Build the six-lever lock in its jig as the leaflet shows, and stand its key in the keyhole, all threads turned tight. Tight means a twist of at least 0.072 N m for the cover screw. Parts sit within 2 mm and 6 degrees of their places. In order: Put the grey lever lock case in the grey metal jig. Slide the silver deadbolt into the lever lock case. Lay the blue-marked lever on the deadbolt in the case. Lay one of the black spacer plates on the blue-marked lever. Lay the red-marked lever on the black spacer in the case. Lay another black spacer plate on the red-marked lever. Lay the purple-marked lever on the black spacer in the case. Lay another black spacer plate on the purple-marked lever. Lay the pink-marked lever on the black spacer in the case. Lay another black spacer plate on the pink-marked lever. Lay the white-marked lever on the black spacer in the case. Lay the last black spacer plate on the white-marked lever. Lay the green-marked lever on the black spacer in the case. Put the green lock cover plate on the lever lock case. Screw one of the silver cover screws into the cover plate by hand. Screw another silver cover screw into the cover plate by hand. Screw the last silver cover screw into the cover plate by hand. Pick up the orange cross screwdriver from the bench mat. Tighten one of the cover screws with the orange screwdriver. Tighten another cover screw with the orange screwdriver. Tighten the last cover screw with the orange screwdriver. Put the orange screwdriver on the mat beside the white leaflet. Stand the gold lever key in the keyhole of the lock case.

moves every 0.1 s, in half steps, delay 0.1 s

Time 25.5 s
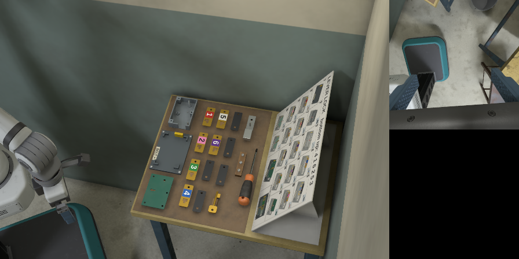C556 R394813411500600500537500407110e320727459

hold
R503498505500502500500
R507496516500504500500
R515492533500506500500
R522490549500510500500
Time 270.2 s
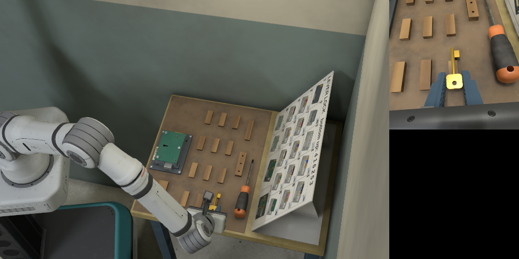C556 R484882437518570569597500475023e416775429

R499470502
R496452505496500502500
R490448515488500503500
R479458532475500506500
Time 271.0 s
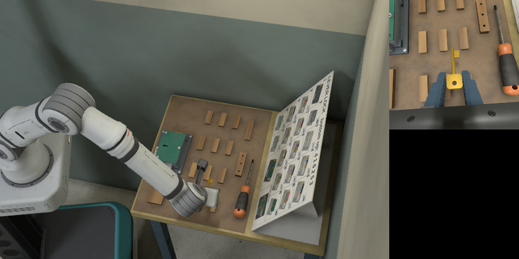C556 R478869445514585550597499475023e407756443

R471480543466498511500
R472480541464500510500
R470478540464500510500
R470478540466500511500
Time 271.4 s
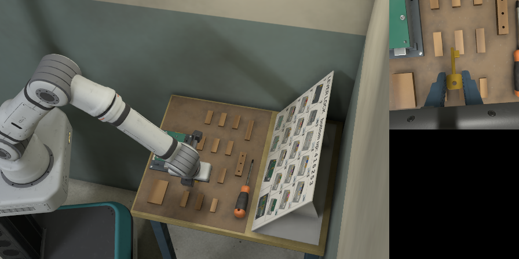C556 R471865454507596526597499475023e400747456

R472482541466500511500
R469486542464500510500
R469488542464500510500
R469492542464500510500
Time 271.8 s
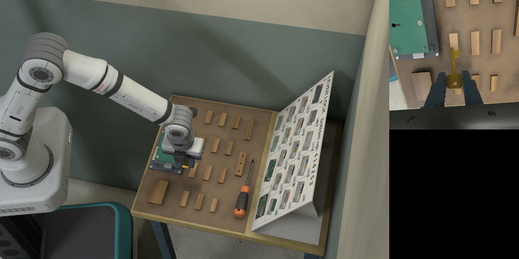C556 R465861463500600499597500475023e394742468

R470496540466500511500
R472496541467500509500
R470494540465500508500
R469494542464500510500
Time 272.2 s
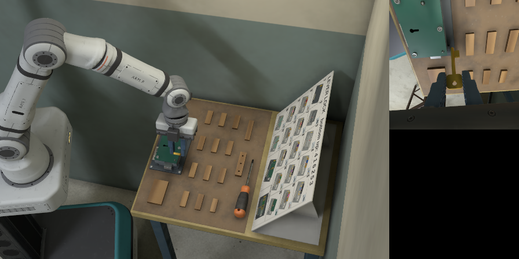C556 R458860473494596474597500476023e393742478

R471494543466502511500
R471494543466502511500
R469494542464500510500
R472492541465500508500
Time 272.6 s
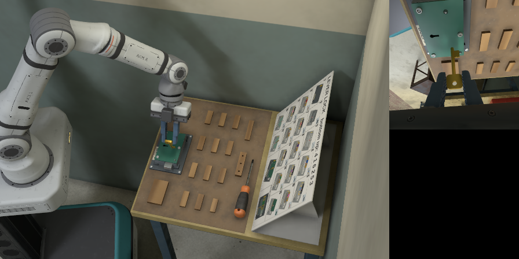C556 R451858482487585449597500475023e395745490

R477498535472500509500
R484512523482500506500
R491518511490500502500
R496516505
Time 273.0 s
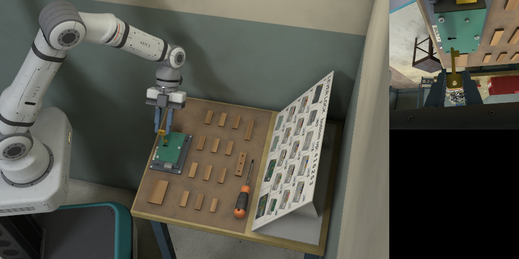C556 R446859489483572433597500475023e398750500

R499510502
hold
hold
hold
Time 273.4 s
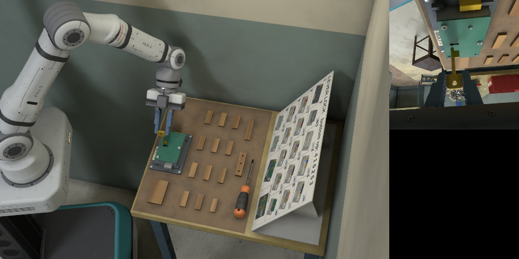C556 R446861490483571432597500475023e400752501

R498502499
R500508500
R500512500501502498500
R500516500
R500522500
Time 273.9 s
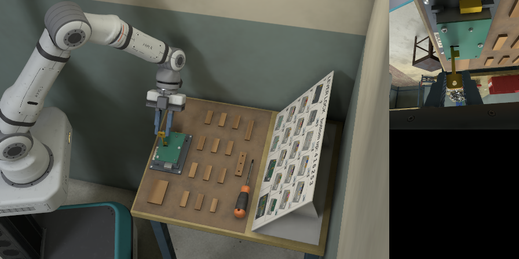C556 R446863490483571432597499475023e400752501

R500524500
R500522500
R500516500
R500510500
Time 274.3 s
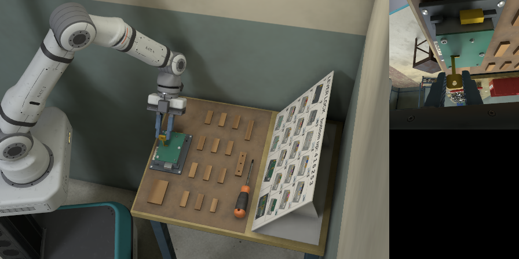C556 R446867490483571432597499475023e403755502

R500506500
hold
hold
hold
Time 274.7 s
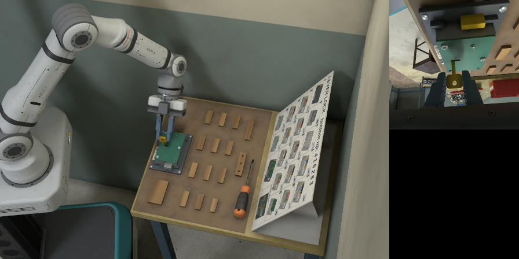C556 R446869490483571432597499475023e404755503

R500500500500500500510
R500500500500500500503
hold
hold
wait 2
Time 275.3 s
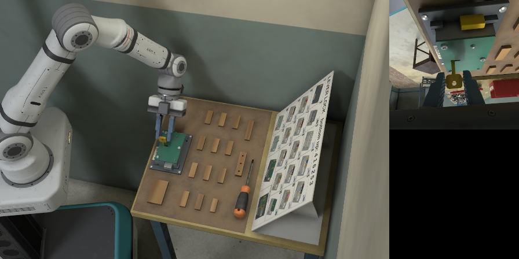C556 R446869490483571432597499474026e404756503

hold
hold
hold
hold
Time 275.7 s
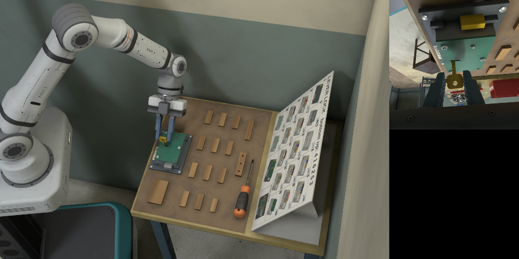C556 R446869490483571432597499475026e404756503

R500500500500500500510
hold
hold
hold
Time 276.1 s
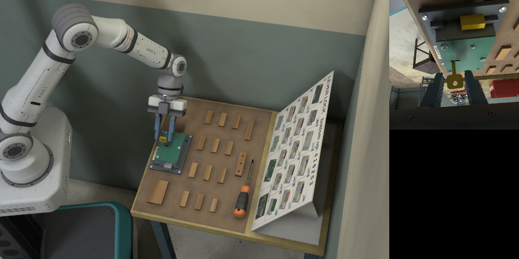C556 R446869490483571432597499475036e404756503

R498496499500500500508
R498492499
R500482500
R500470500
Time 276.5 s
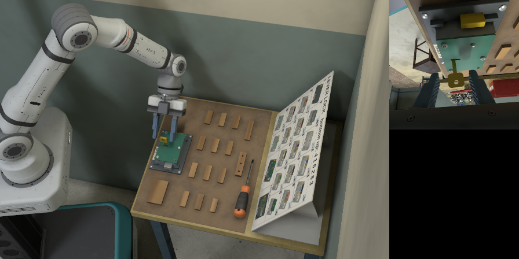C556 R446868490483571432597499475044e403755503

R500456500
R500440500
R500438500
R500446500
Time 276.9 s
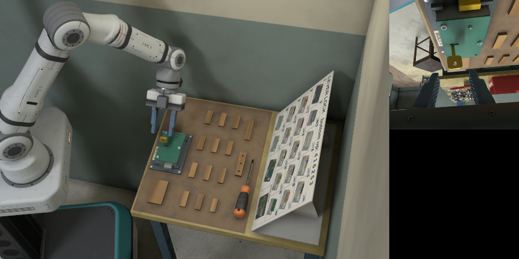C556 R446859490483572432597499475044e399750500

R500462500
R500476500
R500486500
hold
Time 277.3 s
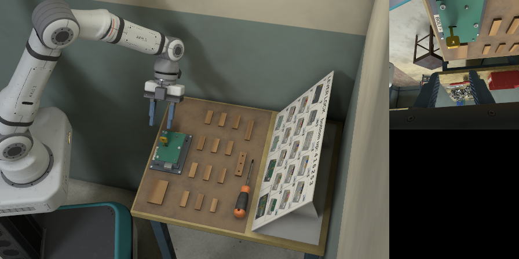C556 R446850490483572432597499475044e394747498

hold
hold
R498510499
R498524499
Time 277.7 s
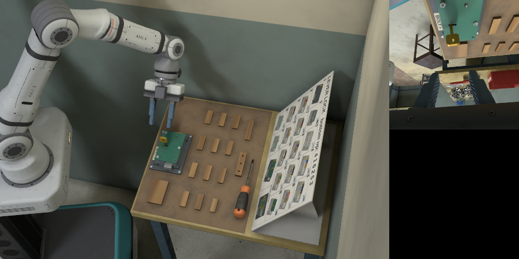C556 R446850490483571432597499475044e394746498

R500544500
R500560500
R500564500
R500558500
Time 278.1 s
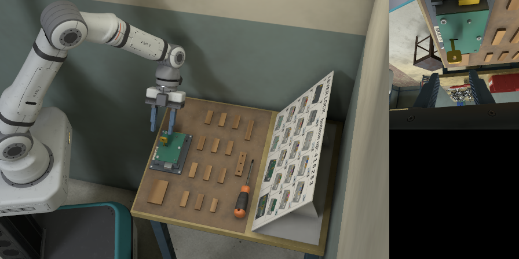C556 R446860490482571432597500474044e399750500

R500542500
R500526500
R500512500
R500506500
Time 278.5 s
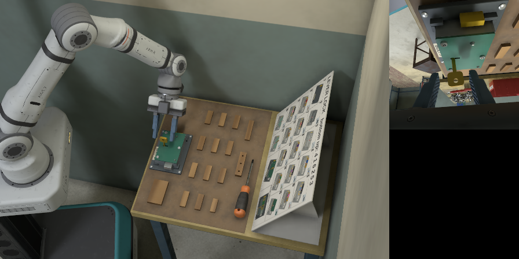C556 R446868490483571432597499475044e403755503

R500504500
hold
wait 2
R499498502500500500482
hold
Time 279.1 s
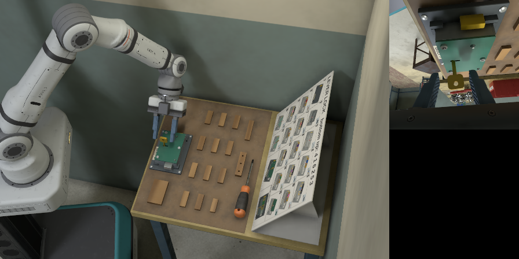C556 R446869490483571432597499475044e404756503

hold
hold
hold
hold
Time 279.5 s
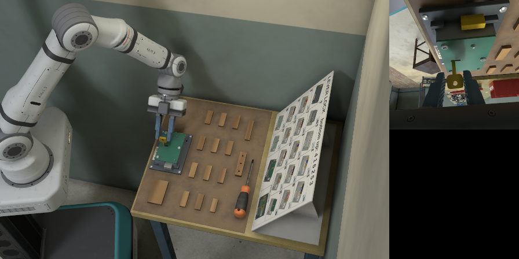C556 R446869490483571432597499475026e404756503

hold
hold
hold
hold
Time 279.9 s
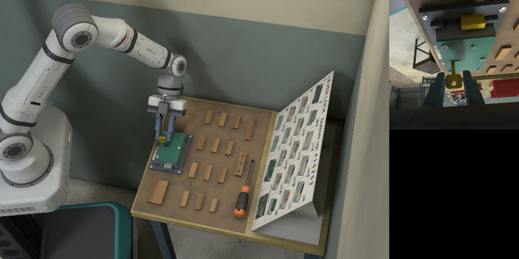C556 R446869490483571432597499475026e404756503

hold
hold
hold
hold
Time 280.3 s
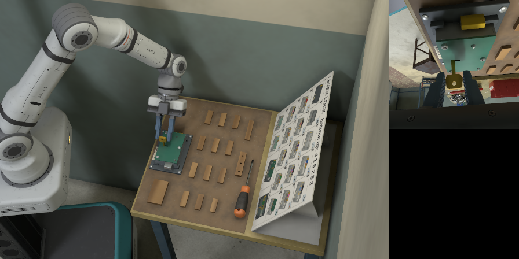C556 R446869490483571432597499475026e404756503

R500500500500500500510
hold
hold
hold
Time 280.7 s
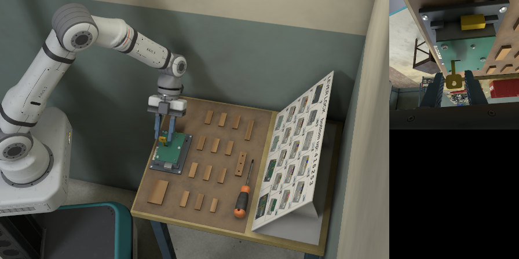C556 R446869490483571432597499475036e404756503

R498496499500500500508
R498492499
R500482500
R500470500
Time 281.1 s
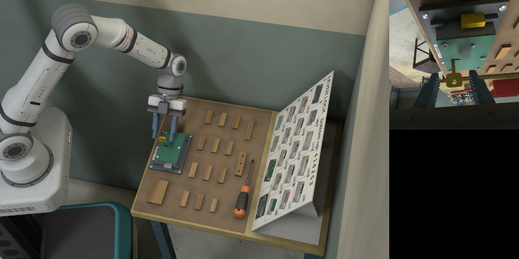C556 R446868490483571432597499475044e403755503

R500456500
R500440500
R500438500
R500446500
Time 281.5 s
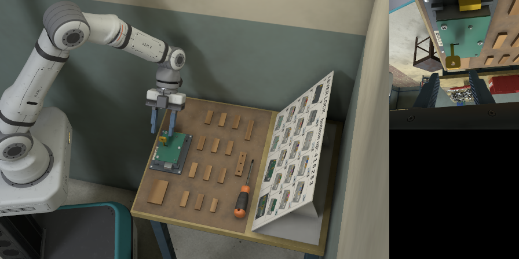C556 R446859490483572432597499475044e399750500

R500462500
R500476500
R500486500
hold
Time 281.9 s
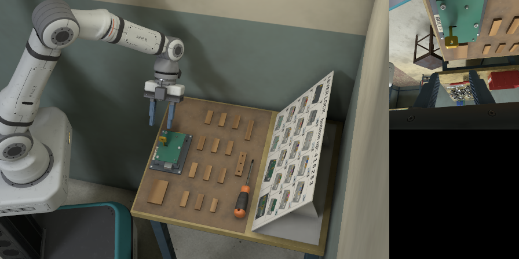C556 R446850490483572432597499475044e394747498

hold
hold
hold
hold
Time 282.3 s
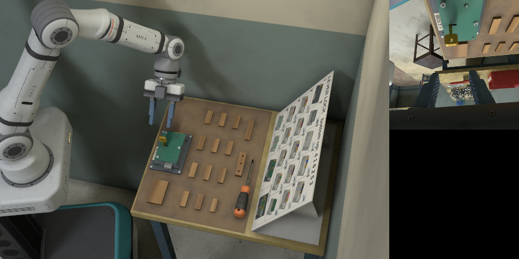C556 R446850490483571432597499475044e394746498

hold
hold
hold
hold
